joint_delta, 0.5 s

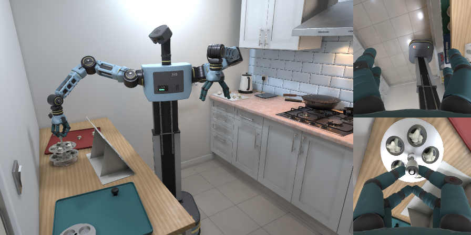R joints 43 122 -92 86 -58 52 -6, 143 -683 191, 0 0 -100, -76 65 0, 15, tips 19 -16 131, 19 16 131, -19 6 127, -19 -6 127. L joints 122 32 -106 79 -64 98 -45, 513 162 458, 0 0 -100, 0 -100 0, 112, tips 19 66 131, 19 -66 131, -19 -66 131, -19 66 131. Torso joints 872. Base. Camera 1618 -260 760, -93 19 -33, 21 98 -3

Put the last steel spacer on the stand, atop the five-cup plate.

R502449451473510447493486t500503499i500496498m500499499r500501499 L500501500501500500500500 B500500500
